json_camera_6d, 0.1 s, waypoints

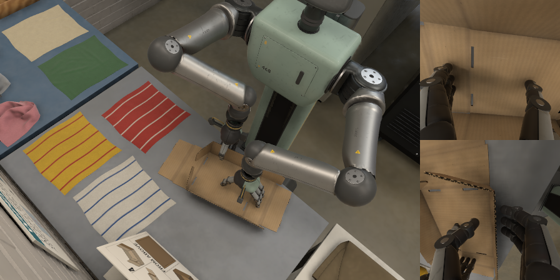R 58 44 1319, -17 65 74, 40 -64 65, 39, tips 0 -29 145, 23 27 146, 0 28 146, -23 28 146. L 119 192 1275, -8 51 85, -91 -39 15, 126, tips 0 76 145, 23 -74 146, 0 -74 147, -23 -74 147. Base. Camera 1202, 8 -50 -86
{"right": {"position": [0.058, 0.044, 1.319], "rotation": [-0.900, -0.408, 0.151, 0.400, -0.641, 0.655], "gripper": 0.039, "thumb": [0.000, -0.029, 0.145], "index": [0.023, 0.027, 0.146], "middle": [0.000, 0.028, 0.146], "ring": [-0.023, 0.028, 0.146]}, "left": {"position": [0.119, 0.192, 1.275], "rotation": [-0.410, 0.763, -0.500, -0.908, -0.392, 0.148], "gripper": 0.126, "thumb": [0.000, 0.076, 0.145], "index": [0.023, -0.074, 0.146], "middle": [0.000, -0.074, 0.147], "ring": [-0.023, -0.074, 0.147]}, "base": [0.000, 0.000, 0.000]}

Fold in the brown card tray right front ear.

{"right": {"position": [0.059, 0.044, 1.319], "rotation": [-0.900, -0.408, 0.151, 0.401, -0.642, 0.654], "gripper": 0.024, "thumb": [0.000, -0.021, 0.145], "index": [0.023, 0.020, 0.146], "middle": [0.000, 0.020, 0.146], "ring": [-0.023, 0.019, 0.146]}, "left": {"position": [0.120, 0.199, 1.286], "rotation": [-0.410, 0.764, -0.499, -0.908, -0.394, 0.143], "gripper": 0.117, "thumb": [0.000, 0.068, 0.149], "index": [0.023, -0.071, 0.147], "middle": [0.000, -0.070, 0.148], "ring": [-0.023, -0.064, 0.150]}, "base": [0.000, 0.000, 0.000]}
